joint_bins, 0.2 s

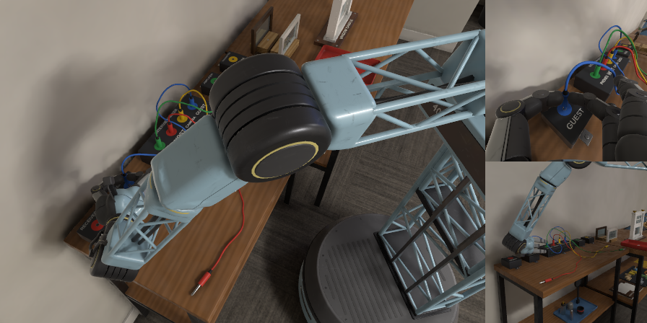R joints -9 80 -10 70 -69 68 -124, 832 -229 86, 1 -94 -34, -100 -1 0, 6, tips 0 -17 159, 30 94 176, 0 12 161, -30 94 177. Torso joints 688. Base. Camera 641 334 856, -12 -58 -81, -98 21 0

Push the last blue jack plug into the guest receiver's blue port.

128 128 128 128 128 128 128 0 128 131 126 128 128 128 128 122 124 128 128 128 128 128 128 128
